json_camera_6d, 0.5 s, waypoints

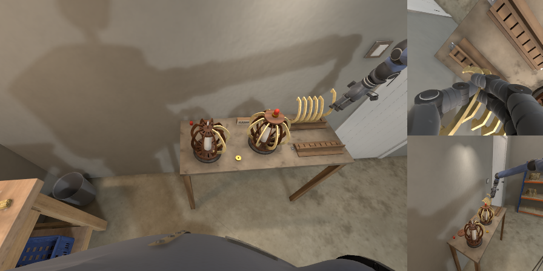R 732 -166 943, -12 41 91, -69 62 -37, 0, tips 0 -7 174, 15 2 174, -15 9 178. Base. Head 8 53. Camera 870, -1 -60 -80
{"arm": {"position": [0.732, -0.166, 0.943], "rotation": [0.708, 0.676, -0.205, -0.695, 0.616, -0.371], "gripper": 0.000, "thumb": [0.000, -0.007, 0.174], "index": [0.015, 0.002, 0.174], "middle": [-0.015, 0.009, 0.178]}, "base": [0.000, 0.000, 0.000], "head": [0.136, 0.921]}

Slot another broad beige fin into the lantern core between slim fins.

{"arm": {"position": [0.739, -0.211, 0.907], "rotation": [0.728, 0.658, -0.191, -0.673, 0.632, -0.385], "gripper": 0.000, "thumb": [0.000, 0.004, 0.170], "index": [0.015, -0.004, 0.173], "middle": [-0.015, -0.007, 0.171]}, "base": [0.000, 0.000, 0.000], "head": [0.137, 0.921]}
